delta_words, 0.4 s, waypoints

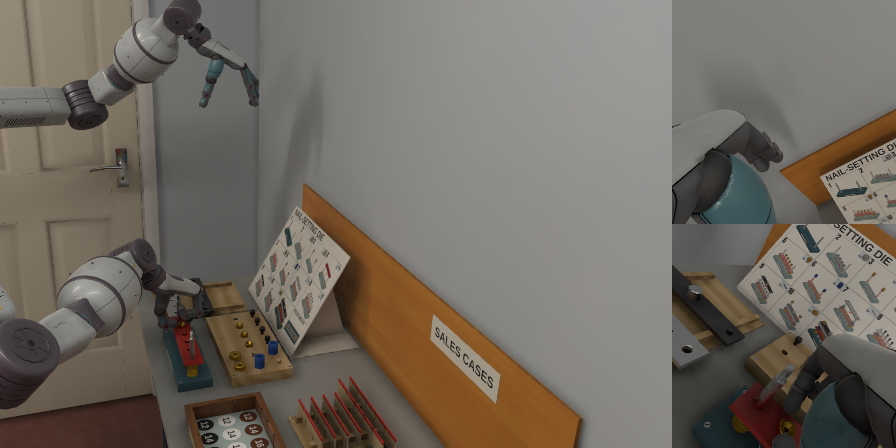R -350 818 1476, 4 100 3, 78 -5 63, 11, tips 24 35 134, 27 81 136, 9 54 90. L -279 301 1807, 0 100 0, -89 0 -45, 119, tips 22 14 152, 30 -130 154, 6 -130 154. Base. Camera 888, 2 34 94, 100 -5 0

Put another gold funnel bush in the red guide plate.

R right 37 up 21 away 21 open 1t500500500i500501500m500500501 L up 1 near 1 tipaway 0 B500500500
